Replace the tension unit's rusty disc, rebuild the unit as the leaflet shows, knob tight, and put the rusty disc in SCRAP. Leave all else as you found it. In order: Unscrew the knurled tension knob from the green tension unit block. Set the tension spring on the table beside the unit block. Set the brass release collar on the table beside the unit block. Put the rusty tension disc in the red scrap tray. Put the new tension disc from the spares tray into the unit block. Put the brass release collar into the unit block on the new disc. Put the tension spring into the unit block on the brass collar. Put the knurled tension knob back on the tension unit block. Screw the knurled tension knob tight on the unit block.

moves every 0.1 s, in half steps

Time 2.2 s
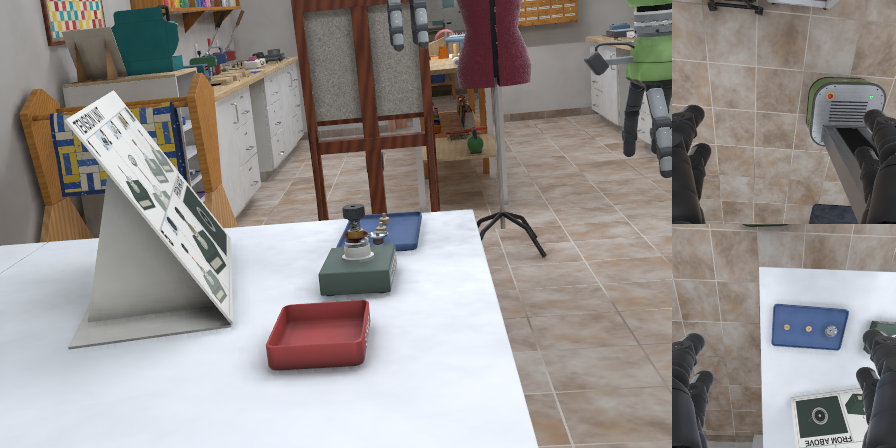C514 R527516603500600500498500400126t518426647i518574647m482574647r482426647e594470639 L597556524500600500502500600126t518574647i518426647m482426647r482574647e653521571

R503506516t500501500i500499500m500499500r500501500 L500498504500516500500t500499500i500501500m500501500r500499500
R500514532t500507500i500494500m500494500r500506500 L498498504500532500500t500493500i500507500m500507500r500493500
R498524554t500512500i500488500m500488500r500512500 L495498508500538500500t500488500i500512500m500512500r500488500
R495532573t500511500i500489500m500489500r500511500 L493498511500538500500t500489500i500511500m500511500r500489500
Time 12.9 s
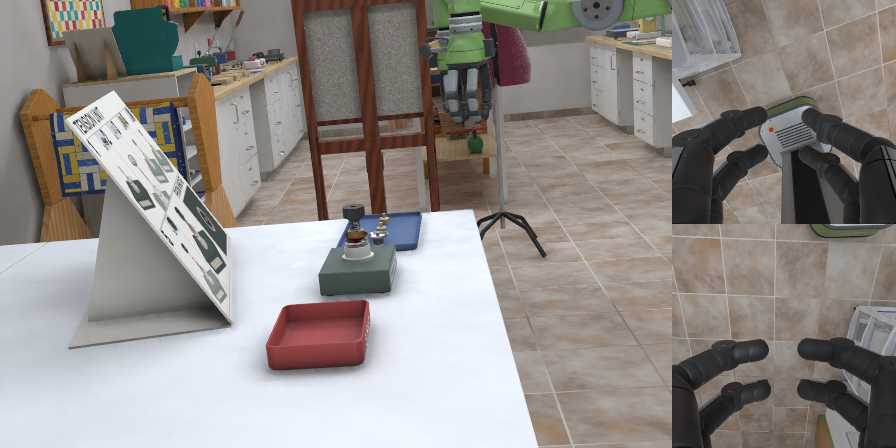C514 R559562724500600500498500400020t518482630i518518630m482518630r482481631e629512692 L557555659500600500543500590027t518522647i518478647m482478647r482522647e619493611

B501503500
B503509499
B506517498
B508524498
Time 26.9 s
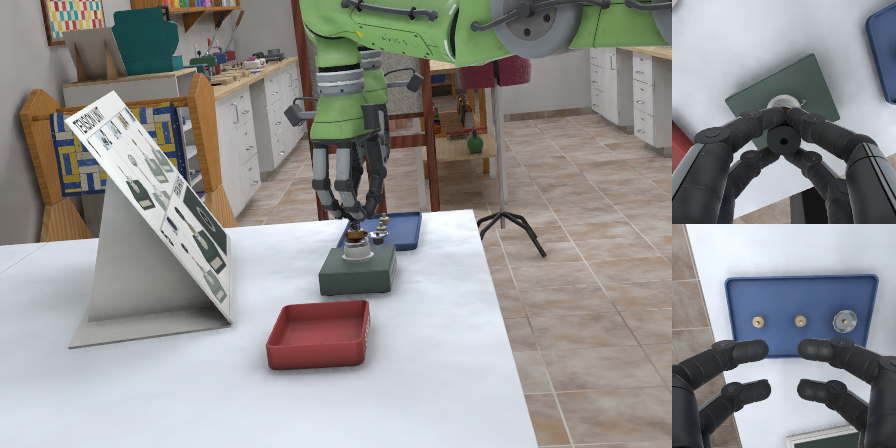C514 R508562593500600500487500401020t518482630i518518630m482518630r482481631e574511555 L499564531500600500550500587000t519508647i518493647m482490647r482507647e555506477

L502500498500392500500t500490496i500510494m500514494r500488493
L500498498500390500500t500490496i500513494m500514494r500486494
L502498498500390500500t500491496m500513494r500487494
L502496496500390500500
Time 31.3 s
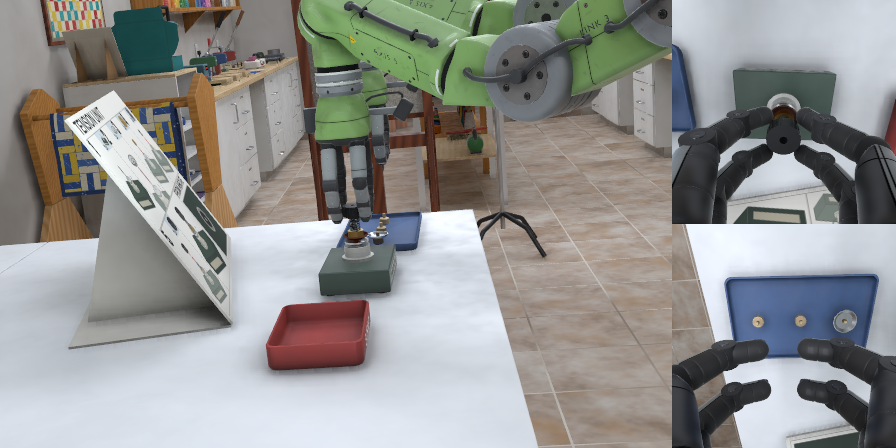C514 R508562593500600500487500401020t518482630i518518630m482518630r482481631e575511555 L499564531500600500478500402019t518517647i518483647m482483647r482517647e553522479

L502498498500608500500
L504498496500610500500
L504498498500610500500
L502498498500608500500
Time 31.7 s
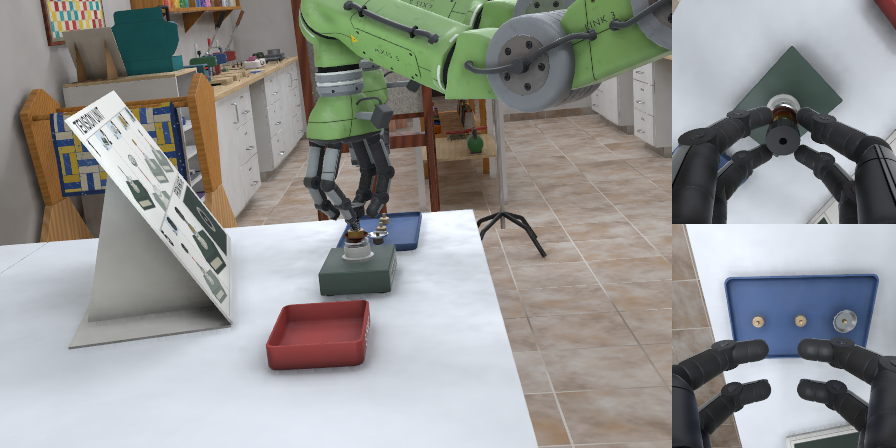C514 R508562593500600500487500401020t518482630i518518630m482518630r482481631e575511555 L499564531500600499413500451019t518517647i518483647m482483647r482517647e553519478

L502498498500608500500
L502498498500610500500
L502498498500610500500
L502498496502610500500
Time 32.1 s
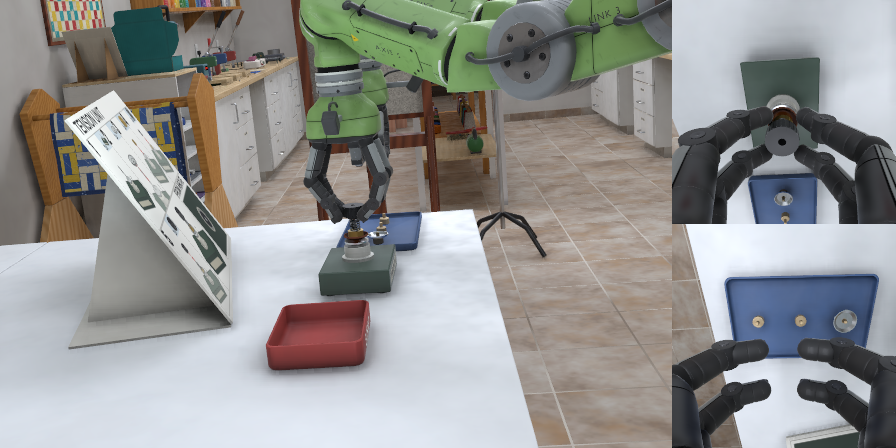C514 R508562593500600500487500401020t518482630i518518630m482518630r482481631e575511555 L499564531500600499405500532019t518517647i518483647m482483647r482517647e554516478

L502498496502610500500
L502498498500608500500
L504498498500608500500
L502498498502610502500
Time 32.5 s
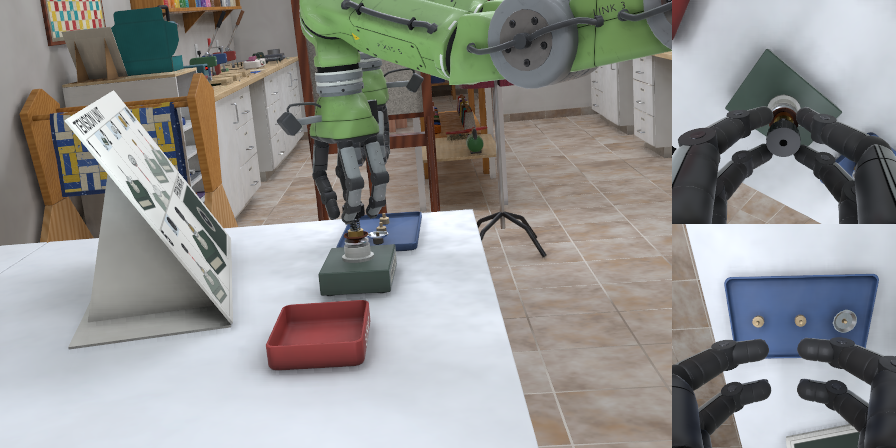C514 R508562593500600500487500401020t518482630i518518630m482518630r482481631e575511555 L499564531500600500459500591019t518517647i518483647m482483647r482517647e554513477

L502498498502610502500
L502498496500608500500
L502498496500608500500
L502498498500610500500
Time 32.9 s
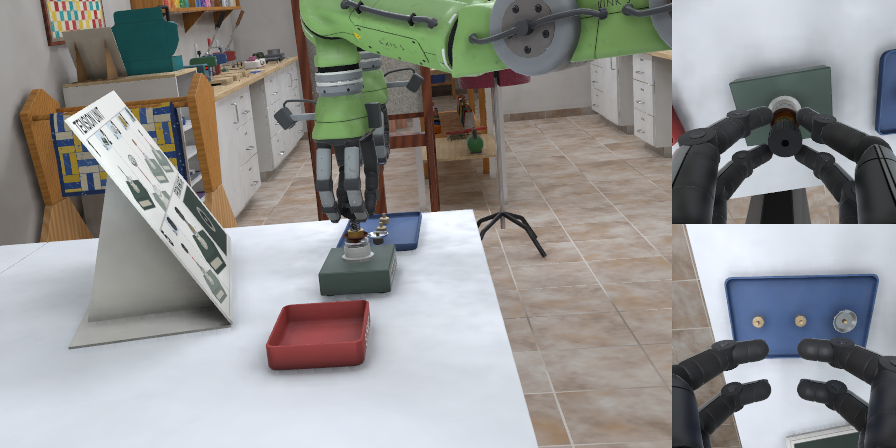C514 R508562593500600500487500401020t518482630i518518630m482518630r482481631e575511555 L499564530500600500530500595019t518517647i518483647m482483647r482517647e555510477

L502500498500610500500
L502498498500610500500
L502498498500600500500
L502498498502562500500
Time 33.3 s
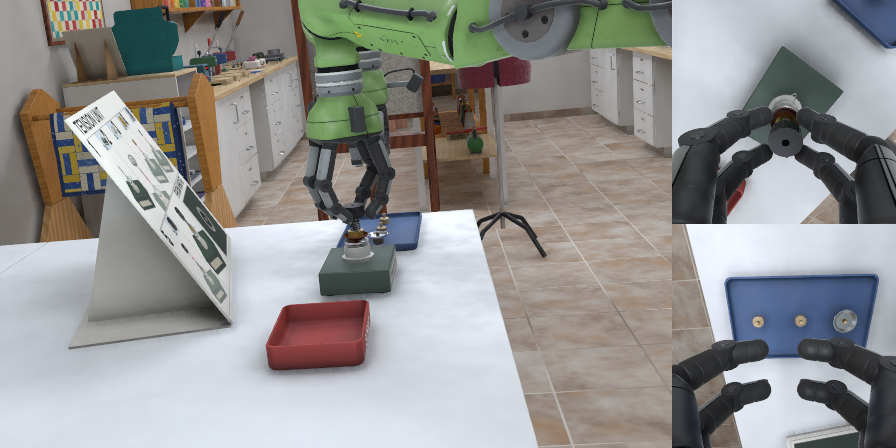C514 R508562593500600500487500401020t518482630i518518630m482518630r482481631e575511555 L499565531500600500592500538019t518517647i518483647m482483647r482517647e555506477

L502498498502522500500
hold
hold
L504498496500496500500t500497500i500503500m500503500r500497500
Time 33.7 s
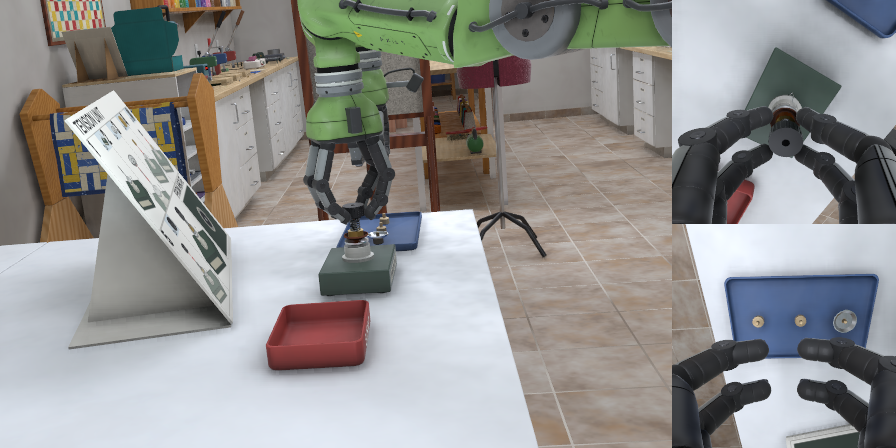C514 R508562593500600500487500401020t518482630i518518630m482518630r482481631e575511555 L499564531500600500594500534018t518517647i518483647m482483647r482517647e555506477

L504496496500492500500t500494500i500506500m500505500r500495500
L502498498500490500500m500505500r500495500
L502498498500488500500t500494500i500506500m500505500r500495500
L502498498500482500500t500495500i500506500m500505500r500495500
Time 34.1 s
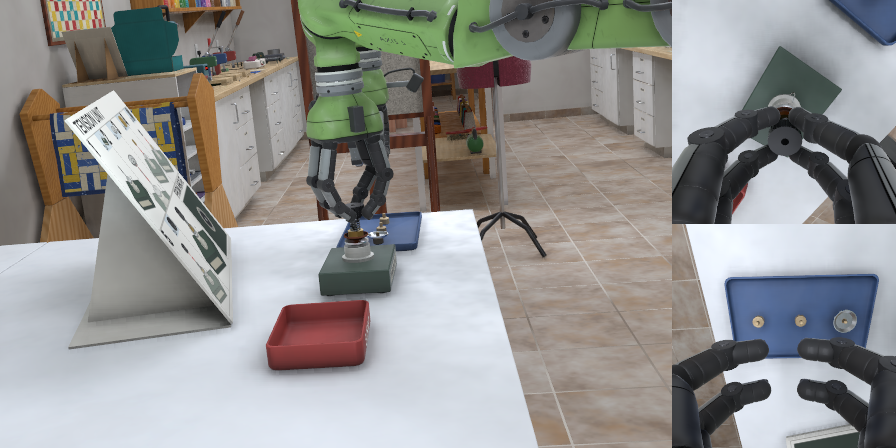C514 R508562593500600500487500401020t518482630i518518630m482518630r482481631e575511555 L499564531500600500591499542005t518510647i518489647m482488647r482512647e555506477

L502498498500472500500t500494500i500506500m500506500r500494500
L502498498500450500500t500495500i500506500m500506500r500499500
L502500496500426500500t500498499i500503499m500503499r500497499
L502500498500406502500t500495497i500507496m500507496r500493496
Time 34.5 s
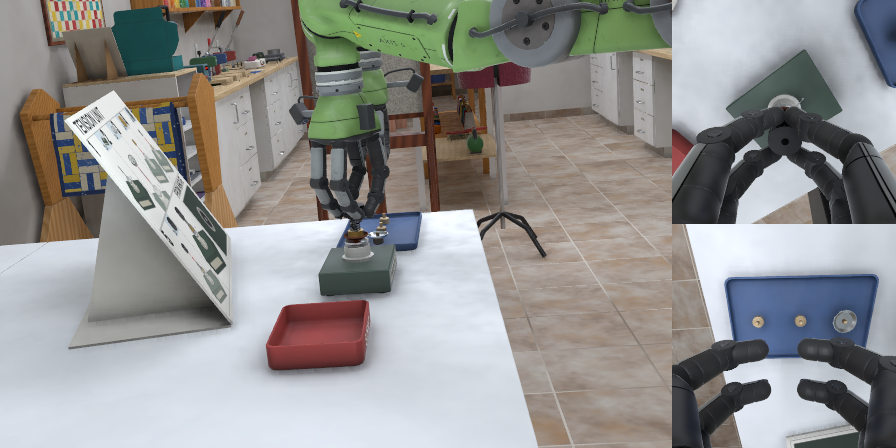C514 R508562593500600500487500401020t518482630i518518630m482518630r482481631e575511555 L499564530500600500563500578000t519507647i518493647m482492647r482510647e555508477

L502500498500394500500t500492495i500512493m500511494r500487494
L502498498500392500500t500490495i500513493m500513493r500486493
L500496498500392500500m500512494r500487494
L500496498500390500500
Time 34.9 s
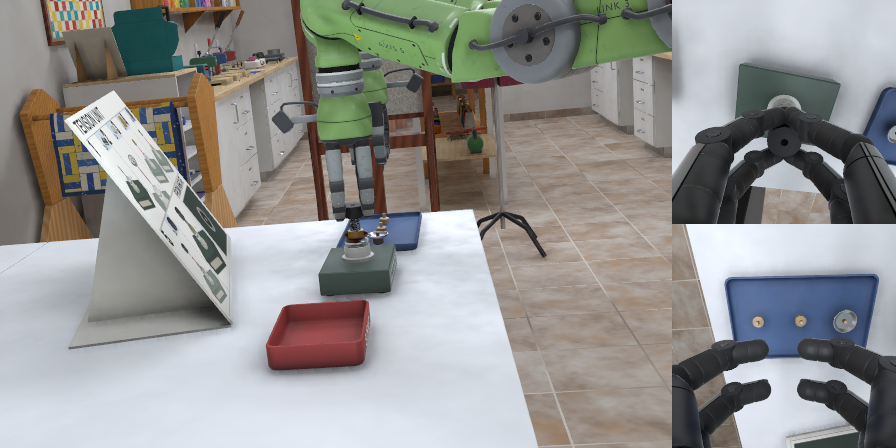C514 R508562593500600500487500401020t518482630i518518630m482518630r482481631e574511555 L499565530500600500486500599000t519506646i518494646m482493646r482507646e555512477

L500496498500390500500
L500496498500390500500
L500496498500390500500
L500496498498390500500
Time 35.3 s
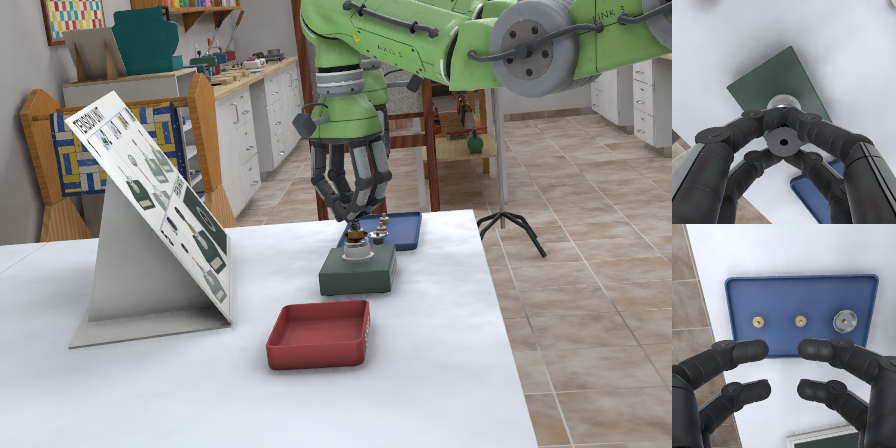C514 R508562593500600500487500401020t518482630i518518630m482518630r482481631e574511555 L499565531500600500423500564000t519506646i518494646m482493646r482506645e554516477

L500496498498392500500
L500496498500392502500r500489495
L500496498500390502500
L500496498500390500500
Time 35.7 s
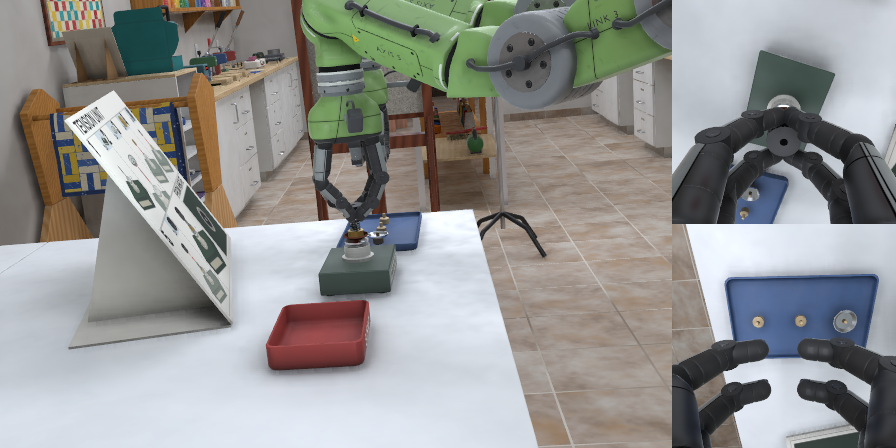C514 R508562593500600500487500401020t518482630i518518630m482518630r482481631e574511555 L499564531500600499403500476000t519506646i518494646m482493646r482506645e554519478

L500498498500390500500
L500498498500390500500
L500496498500390500500
L500496498500390500500
